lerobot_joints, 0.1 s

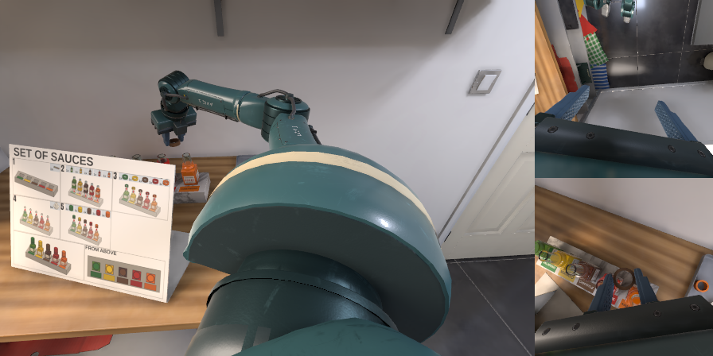R joints 65 78 -58 66 -109 66 24, 501 -678 1044, 41 -28 -86, -58 -82 -1, 35. L joints 135 35 -113 86 125 -98 46, 459 189 1254, 0 0 -100, 0 100 0, 110. Torso joints 455. Base. Head -76 36. Camera 51 -85 1398, 20 -78 -59, -97 -25 0
{"right_j1.pos": 64.7, "right_j2.pos": 77.8, "right_j3.pos": -58.1, "right_j4.pos": 65.8, "right_j5.pos": -108.8, "right_j6.pos": 66.1, "right_j7.pos": 23.6, "right_grip.pos": 31, "left_j1.pos": 134.9, "left_j2.pos": 35.0, "left_j3.pos": -112.9, "left_j4.pos": 86.4, "left_j5.pos": 125.2, "left_j6.pos": -97.5, "left_j7.pos": 46.3, "left_grip.pos": 100, "t1.pos": 454.8, "forward.pos": 0.0, "left.pos": 0.0, "turn_left.pos": 0.0, "pan.pos": -75.8, "tilt.pos": 36.2}

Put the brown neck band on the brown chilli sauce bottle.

{"right_j1.pos": 70.1, "right_j2.pos": 69.9, "right_j3.pos": -56.8, "right_j4.pos": 60.7, "right_j5.pos": -112.0, "right_j6.pos": 70.2, "right_j7.pos": 18.6, "right_grip.pos": 22, "left_j1.pos": 134.8, "left_j2.pos": 35.1, "left_j3.pos": -112.9, "left_j4.pos": 86.4, "left_j5.pos": 125.2, "left_j6.pos": -97.5, "left_j7.pos": 46.2, "left_grip.pos": 100, "t1.pos": 454.8, "forward.pos": 0.1, "left.pos": 0.0, "turn_left.pos": 0.0, "pan.pos": -75.7, "tilt.pos": 36.2}
